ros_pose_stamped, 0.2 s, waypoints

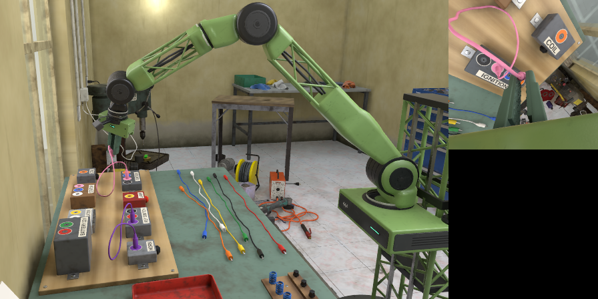R 1010 -162 977, 17 -21 -96, 86 -44 25, 10. Base. Camera 882 1216 1374, -18 -95 -27, -98 18 2
pose: {position: {x: 1.0098, y: -0.1616, z: 0.9771}, orientation: {x: 0.849, y: 0.510, z: 0.018, w: 0.135}}
gripper: {position: 0.0101}
base: {forward: 0.0000, left: 0.0000, turn_left: 0.000}

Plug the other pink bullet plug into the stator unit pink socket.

pose: {position: {x: 1.0560, y: -0.1169, z: 0.9836}, orientation: {x: 0.893, y: 0.432, z: 0.113, w: 0.053}}
gripper: {position: 0.0001}
base: {forward: 0.0000, left: 0.0004, turn_left: 0.000}
